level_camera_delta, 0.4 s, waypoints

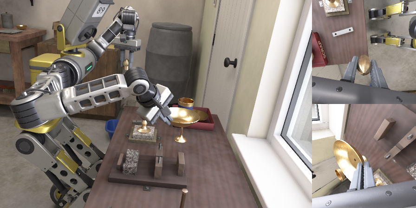R 71 358 772, 50 73 47, -52 68 -51, 3. L -110 288 1184, 0 100 1, -93 -1 37, 28. Base. Camera 550, 3 37 93, 100 -9 0

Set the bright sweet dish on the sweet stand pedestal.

R413506639501467500497 L500499500500500500472 B500500500
